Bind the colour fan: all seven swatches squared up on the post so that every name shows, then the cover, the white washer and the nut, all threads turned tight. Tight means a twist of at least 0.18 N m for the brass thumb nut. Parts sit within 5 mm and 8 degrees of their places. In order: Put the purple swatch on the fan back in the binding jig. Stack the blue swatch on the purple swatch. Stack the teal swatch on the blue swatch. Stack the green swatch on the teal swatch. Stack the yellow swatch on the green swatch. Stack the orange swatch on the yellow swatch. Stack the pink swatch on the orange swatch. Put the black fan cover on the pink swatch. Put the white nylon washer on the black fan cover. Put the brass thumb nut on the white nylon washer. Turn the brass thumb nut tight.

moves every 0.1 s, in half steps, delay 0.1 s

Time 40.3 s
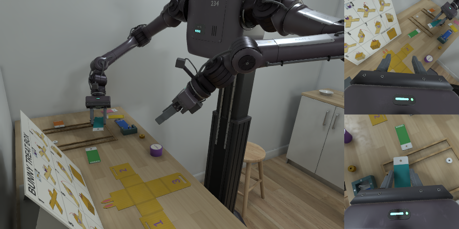C522 R422624513512579440402499480044e460532600 L496574423432571520528500596059e616511406

hold
hold
hold
hold
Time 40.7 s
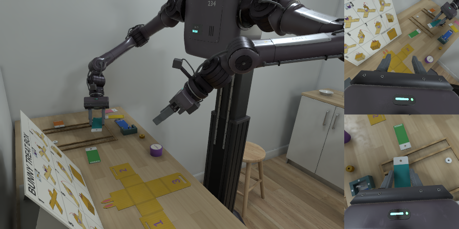C522 R421625513512580441402500479044e459532600 L495574423432571520528500596059e616510406

hold
hold
R515500513498496499500
R535498531497490501500
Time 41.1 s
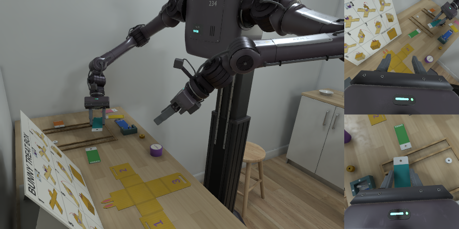C522 R421625513512580441402500479044e459532600 L495574423432571520528500596059e616510406

R550498544496484499500
R560500553494480498500
R564502558494480498500
R568502561495480497500
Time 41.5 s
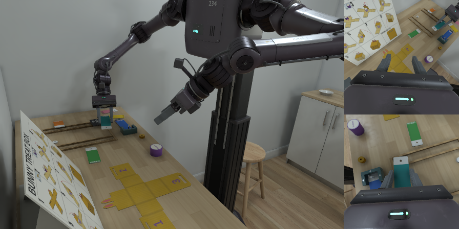C522 R430625521519578440405499469044e461527606 L495574423432571520528500596059e616510406

R565502557495478497500
R559502552497480498500
R547500542497486498500
R536500529498490499500
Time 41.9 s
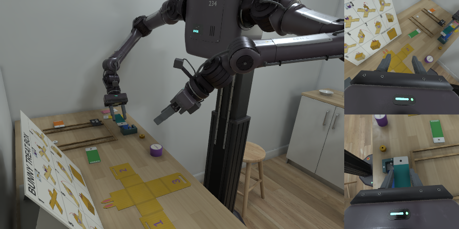C522 R444626534530575441411500454044e463519612 L495574423432571520528500596059e616510406

R519500515498494499500
R507498505
hold
hold
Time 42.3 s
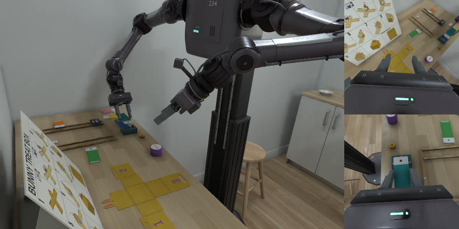C522 R449626538534574442413500450044e463516613 L495574423432571520528500596059e616510406

hold
hold
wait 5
R505502496
R508506491502500501500
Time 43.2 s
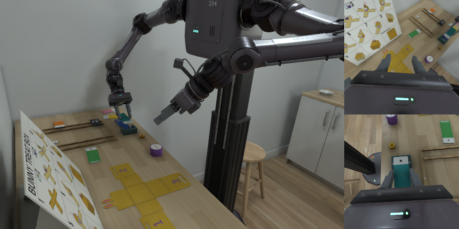C522 R449626538534574442413500450044e463516613 L495574423432571520528500596059e616510406

R507506493
R502504497
R500506500
R502508501
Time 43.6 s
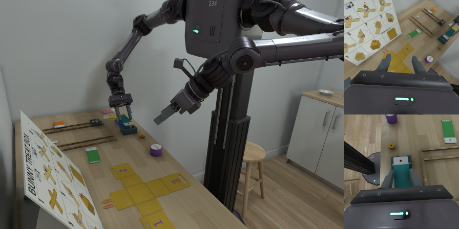C522 R449627536533575442413500450044e463518612 L495574423432571520528500596059e616510406

R502512501499500502500
R502516501
R503520499
R503524499e495516487
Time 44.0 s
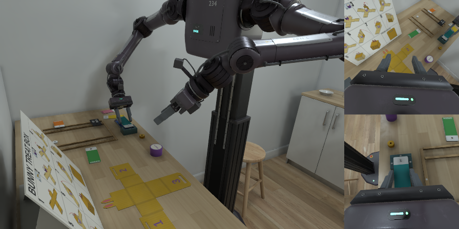C522 R449631536533574442413499450044e463521612 L495574423432571520528500596059e616510406

R502522501e490510486
R500516500e491506489
R502508501
R502502501
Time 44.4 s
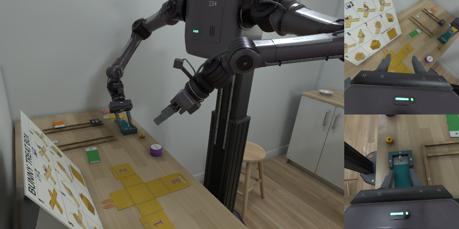C522 R449635536533574442413499450044e462523609 L495574423432571520528500596059e616511406

hold
hold
R502500501500500500519
hold
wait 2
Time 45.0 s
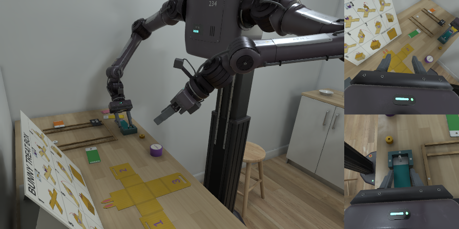C522 R449635536533574442413500450054e462523609 L495574423432571520528500596059e616510406

hold
hold
R501486498
R501464496
R495446479
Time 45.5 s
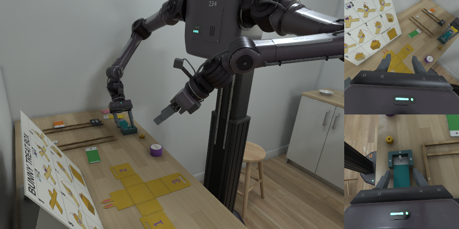C522 R449634536533574442413500450063e462522609 L495574423432571520528500596059e616511406

R487438455500502500500
R477450431500504500500
R469474414500504500500
R466496404500504500500
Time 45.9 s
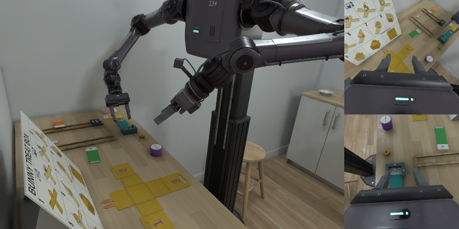C522 R446623527532575442413500452063e460518610 L495574423432571520528500596059e616511406

R464504403500504500500
R466506404500504500500
R468508405500504500500
R468510405500504500500
